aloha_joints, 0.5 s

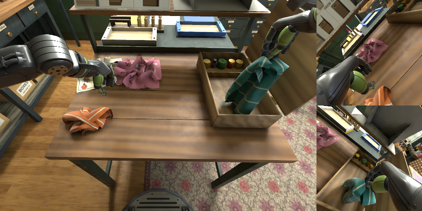R joints 105 70 -81 107 79 -81 38, 491 -324 267, 0 0 -100, 100 -1 0, 0, tips 16 43 124, 22 55 125, 3 51 124, -13 49 122, -28 50 109. L joints 92 58 -87 123 64 -70 53, 468 192 146, 1 0 -100, -96 27 -1, 29, tips 15 -25 124, 21 -69 125, 4 -69 125, -13 -69 122, -27 -71 109. Torso joints 356. Base. Head 0 52. Camera 98 13 521, 61 -1 -79, 0 -100 1
[1.612, 1.016, -1.525, 2.141, 1.112, -1.218, 0.927, 0.30, 0.015, -0.025, 0.124, 0.021, -0.069, 0.125, 0.004, -0.069, 0.125, -0.013, -0.069, 0.122, -0.027, -0.071, 0.109, 1.836, 1.223, -1.416, 1.875, 1.382, -1.410, 0.668, 0.00, 0.016, 0.043, 0.124, 0.022, 0.055, 0.125, 0.003, 0.051, 0.124, -0.013, 0.049, 0.122, -0.028, 0.050, 0.109, 0.356, 0.000, 0.000, 0.000, -0.001, 0.907]

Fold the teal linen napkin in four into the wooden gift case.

[1.612, 1.016, -1.525, 2.142, 1.112, -1.218, 0.927, 0.30, 0.015, -0.024, 0.124, 0.021, -0.069, 0.126, 0.004, -0.068, 0.125, -0.012, -0.068, 0.122, -0.027, -0.071, 0.109, 1.802, 1.160, -1.473, 1.774, 1.342, -1.321, 0.645, 0.00, 0.019, 0.071, 0.109, 0.020, 0.039, 0.118, 0.005, 0.045, 0.121, -0.012, 0.049, 0.121, -0.028, 0.050, 0.109, 0.356, 0.000, 0.000, 0.000, -0.001, 0.906]
